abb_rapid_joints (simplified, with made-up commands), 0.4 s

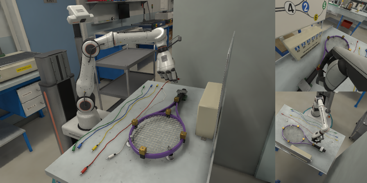R joints -39 8 83 -58 98 91, 576 281 171, 25 34 -91, 31 -92 -25, 0, tips 25 53 155, 27 77 157, 9 64 89, -14 61 79, -31 60 72. Torso joints 288. Base. Camera 870 -755 619, -43 79 -44, 89 46 -5
MoveAbsJ [-38.5,8.0,83.0,-57.8,98.1,91.1], v10, fine, tool0;
g_MoveTo 0.0;
Set_thumb [24.8,52.9,154.6];
Set_index [26.9,77.5,157.0];
Set_middle [9.3,64.0,88.9];
Set_ring [-14.3,61.0,79.1];
Set_little [-31.2,59.6,71.9];
Set_torso [288.4];
Set_base [0.0,0.0,0.0];

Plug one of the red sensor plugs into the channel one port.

MoveAbsJ [-35.3,18.4,71.2,-59.4,106.9,95.5], v150, fine, tool0;
Set_thumb [26.8,64.7,149.0];
Set_index [28.5,66.6,151.4];
Set_middle [9.3,64.0,89.5];
Set_ring [-14.5,61.4,78.6];
Set_little [-30.5,59.5,72.0];
Set_base [-0.2,-0.2,0.0];
